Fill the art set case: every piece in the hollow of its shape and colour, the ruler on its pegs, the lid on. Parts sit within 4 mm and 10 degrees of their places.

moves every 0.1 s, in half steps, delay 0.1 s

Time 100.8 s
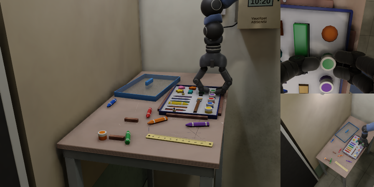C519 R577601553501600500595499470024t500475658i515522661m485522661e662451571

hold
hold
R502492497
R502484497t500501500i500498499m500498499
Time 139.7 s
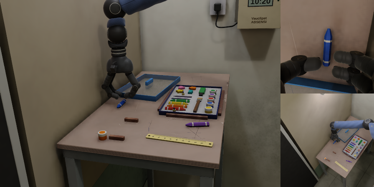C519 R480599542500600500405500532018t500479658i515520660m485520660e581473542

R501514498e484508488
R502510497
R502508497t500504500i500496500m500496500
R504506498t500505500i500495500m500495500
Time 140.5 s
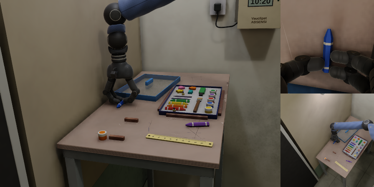C519 R480603542500600500405500532007t500484659i515514661m485514661e580474541

Rt500501499i500499499m500499499
R504496498t500503497i500498498m500498498
R514490497500490500500t500504497i500497498m500497498
R530482497500478500500
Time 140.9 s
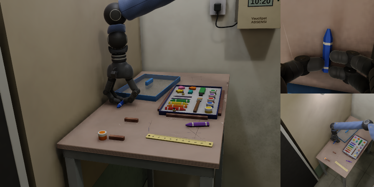C519 R481603542500600500404500529007t500484658i515513660m485513660e582474542

R551472500497462501500t500505497i500496498m500496498
R570466500496446502500t500505498
R589458499496432502500
R600452499495422501500e585452553
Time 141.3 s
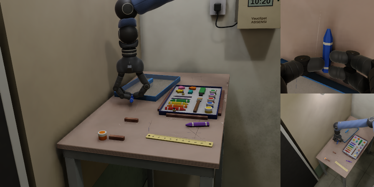C519 R495596542499600499401498490007t500484659i515513660m485513660e597467553

R602464500493420503500e583458547
R602482500495418504500e583474540
R603494499495418504500e586478535
R602498500495420504500
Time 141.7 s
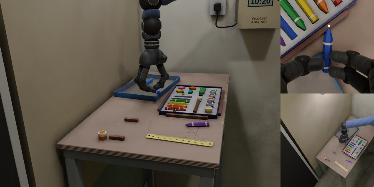C519 R515591543497600495421495439007t500484659i515513660m485513660e612460561

R592512499495428504500
R577524500495440504500
R557526499498456503500
R539520498499470502500
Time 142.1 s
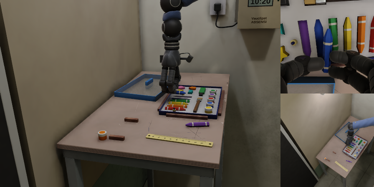C519 R535596543497600492463491407007t500484659i515513660m485513660e631458567

R518512497
R505506499
R501502498500500500500
hold
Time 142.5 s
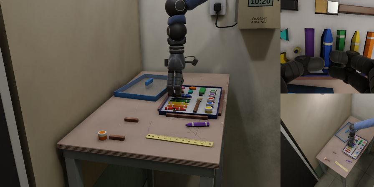C519 R537599543497600491469491405007t500484659i515513660m485513660e632458567

hold
hold
R500498500
R499502502
R500502500
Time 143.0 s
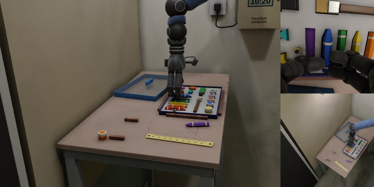C519 R537599543497600491469491405007t500484659i515513660m485513660e632458567

R500502500t500504498i500497499m500497499
R501502498t500501499i500499500m500499500
R502502497t500499500i500501500m500501500
R502500497t500498500i500502500m500502500
